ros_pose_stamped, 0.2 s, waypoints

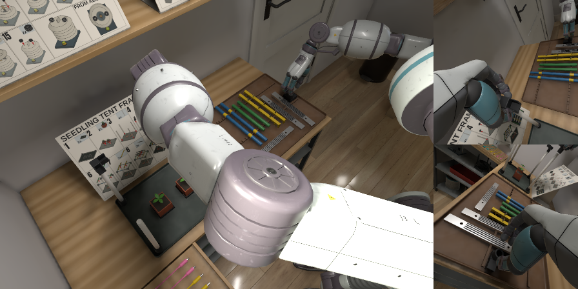R 243 -660 87, 0 0 -100, 74 68 0, 36, tips 21 30 153, 34 86 155, 9 86 155. L 697 -319 332, 0 1 -100, 1 100 1, 22, tips 21 -37 153, 34 -78 155, 8 -80 154. Base. Camera 532 303 1003, 4 -57 -82, -100 -6 -1
right_pose: {position: {x: 0.2426, y: -0.6602, z: 0.0875}, orientation: {x: -0.402, y: -0.916, z: 0.000, w: 0.002}}
right_gripper: {position: 0.0360}
right_thumb: {thumb_x: 0.0212, thumb_y: 0.0298, thumb_z: 0.1532}
right_index: {index_x: 0.0338, index_y: 0.0862, index_z: 0.1549}
right_middle: {middle_x: 0.0091, middle_y: 0.0864, middle_z: 0.1545}
left_pose: {position: {x: 0.6967, y: -0.3192, z: 0.3315}, orientation: {x: 0.004, y: 1.000, z: 0.005, w: 0.002}}
left_gripper: {position: 0.0219}
left_thumb: {thumb_x: 0.0207, thumb_y: -0.0368, thumb_z: 0.1526}
left_index: {index_x: 0.0336, index_y: -0.0785, index_z: 0.1546}
left_middle: {middle_x: 0.0081, middle_y: -0.0796, middle_z: 0.1539}
base: {forward: 0.0000, left: 0.0000, turn_left: 0.000}

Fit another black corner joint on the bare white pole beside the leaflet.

right_pose: {position: {x: 0.2427, y: -0.6606, z: 0.0883}, orientation: {x: -0.402, y: -0.916, z: 0.000, w: 0.002}}
right_gripper: {position: 0.0355}
right_thumb: {thumb_x: 0.0215, thumb_y: 0.0303, thumb_z: 0.1535}
right_index: {index_x: 0.0340, index_y: 0.0857, index_z: 0.1546}
right_middle: {middle_x: 0.0090, middle_y: 0.0861, middle_z: 0.1545}
left_pose: {position: {x: 0.6975, y: -0.3188, z: 0.3230}, orientation: {x: 0.004, y: 1.000, z: 0.007, w: 0.003}}
left_gripper: {position: 0.0064}
left_thumb: {thumb_x: 0.0233, thumb_y: -0.0618, thumb_z: 0.1448}
left_index: {index_x: 0.0318, index_y: -0.0653, index_z: 0.1503}
left_middle: {middle_x: 0.0087, middle_y: -0.0675, middle_z: 0.1497}
base: {forward: -0.0007, left: -0.0004, turn_left: -0.001}
